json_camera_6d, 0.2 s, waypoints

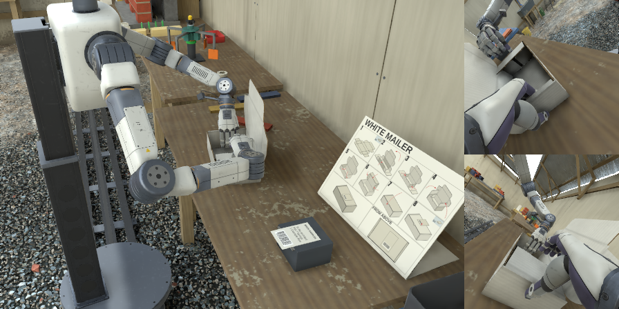R 9 3 1505, -11 35 93, -13 -93 33, 82, tips 15 -11 123, 21 85 125, 4 86 126, -12 87 122, -28 89 108. L -32 -42 1737, -1 86 51, -6 -51 86, 3, tips 15 -33 123, 20 -52 125, 4 -51 124, -12 -57 120, -27 -49 109. Base. Camera 883, 1 -86 -52
{"right": {"position": [0.009, 0.003, 1.505], "rotation": [-0.985, 0.088, -0.151, -0.135, -0.934, 0.331], "gripper": 0.082, "thumb": [0.015, -0.011, 0.123], "index": [0.021, 0.085, 0.125], "middle": [0.004, 0.086, 0.126], "ring": [-0.012, 0.087, 0.122], "little": [-0.028, 0.089, 0.108]}, "left": {"position": [-0.032, -0.042, 1.737], "rotation": [-0.998, 0.028, -0.058, -0.065, -0.509, 0.858], "gripper": 0.003, "thumb": [0.015, -0.033, 0.123], "index": [0.020, -0.052, 0.125], "middle": [0.004, -0.051, 0.124], "ring": [-0.012, -0.057, 0.120], "little": [-0.027, -0.049, 0.109]}, "base": [0.000, 0.000, 0.000]}

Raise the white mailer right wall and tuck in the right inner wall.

{"right": {"position": [0.009, 0.006, 1.505], "rotation": [-0.984, 0.087, -0.153, -0.134, -0.932, 0.337], "gripper": 0.073, "thumb": [0.015, 0.002, 0.126], "index": [0.021, 0.088, 0.125], "middle": [0.004, 0.091, 0.125], "ring": [-0.012, 0.087, 0.122], "little": [-0.028, 0.090, 0.109]}, "left": {"position": [-0.032, -0.041, 1.736], "rotation": [-0.997, 0.032, -0.067, -0.074, -0.512, 0.856], "gripper": 0.000, "thumb": [0.017, -0.059, 0.112], "index": [0.019, -0.033, 0.115], "middle": [0.004, -0.044, 0.120], "ring": [-0.012, -0.057, 0.120], "little": [-0.027, -0.049, 0.109]}, "base": [0.000, 0.000, 0.000]}
